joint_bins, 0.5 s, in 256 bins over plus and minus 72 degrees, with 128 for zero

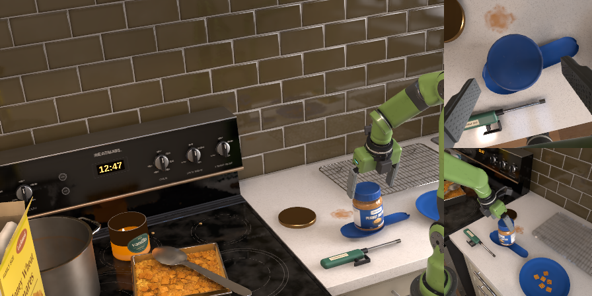R joints -3 -2 129 -20 38 1, 332 -6 1050, 35 -8 -93, -3 -100 7, 104. Camera -950 821 1833, 87 -29 -40, -35 -93 -8

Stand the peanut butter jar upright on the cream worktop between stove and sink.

129 148 134 118 96 153 226
